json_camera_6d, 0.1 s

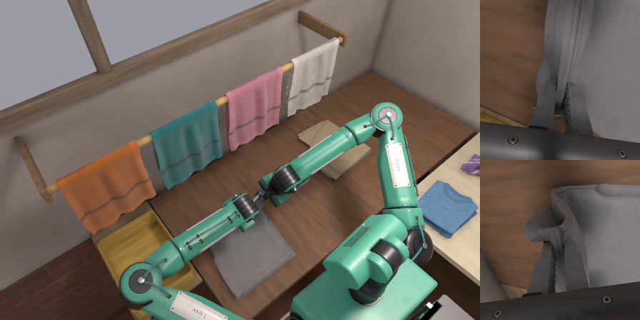R 91 147 1308, -30 42 86, 57 80 -19, 11. L -13 216 1259, -13 32 94, 57 80 -20, 11. Base. Camera 1258, -4 -65 -76
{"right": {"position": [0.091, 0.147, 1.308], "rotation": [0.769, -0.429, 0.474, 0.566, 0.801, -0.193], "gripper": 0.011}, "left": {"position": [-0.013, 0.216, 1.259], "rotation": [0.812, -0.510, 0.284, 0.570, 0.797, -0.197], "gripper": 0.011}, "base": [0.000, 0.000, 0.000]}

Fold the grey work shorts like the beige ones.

{"right": {"position": [0.104, 0.160, 1.298], "rotation": [0.772, -0.423, 0.474, 0.574, 0.784, -0.237], "gripper": 0.006}, "left": {"position": [0.000, 0.230, 1.248], "rotation": [0.810, -0.512, 0.287, 0.578, 0.779, -0.241], "gripper": 0.006}, "base": [0.000, 0.000, 0.001]}
